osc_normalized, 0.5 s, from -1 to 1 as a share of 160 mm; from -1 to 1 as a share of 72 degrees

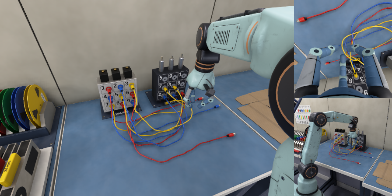R 436 -131 117, 0 1 -100, 73 68 0, 24, tips 0 -21 147, 17 10 146, -17 10 146. Base. Head -18 38. Camera 76 183 488, 75 -24 -62, -31 -95 0

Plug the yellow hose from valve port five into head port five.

[0.101, -0.033, -0.064, 0.000, 0.000, 0.000, 0.63, 0.000, 0.000, 0.000, 0.000, 0.000, 0.000, 0.000, 0.000, 0.000, 0.000, 0.000, 0.000, 0.000, 0.000]
